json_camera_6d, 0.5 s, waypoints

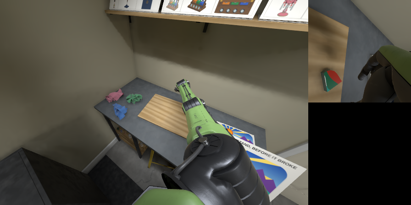R 290 61 815, -2 99 12, 93 -3 36, 30, tips 15 15 124, 16 77 125, 6 44 74, -10 40 66. Base. Head -40 45. Camera 746, 0 -70 -72
{"arm": {"position": [0.290, 0.061, 0.815], "rotation": [-0.359, -0.122, 0.925, 0.933, -0.025, 0.359], "gripper": 0.030, "thumb": [0.015, 0.015, 0.124], "index": [0.016, 0.077, 0.125], "middle": [0.006, 0.044, 0.074], "ring": [-0.010, 0.040, 0.066]}, "base": [0.000, 0.000, 0.000], "head": [-0.698, 0.786]}

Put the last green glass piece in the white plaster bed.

{"arm": {"position": [0.297, 0.110, 0.858], "rotation": [-0.049, -0.417, 0.908, 0.998, -0.062, 0.026], "gripper": 0.032, "thumb": [0.015, 0.015, 0.124], "index": [0.015, 0.079, 0.125], "middle": [0.006, 0.044, 0.075], "ring": [-0.010, 0.040, 0.067]}, "base": [0.000, 0.000, -0.001], "head": [-0.695, 0.786]}
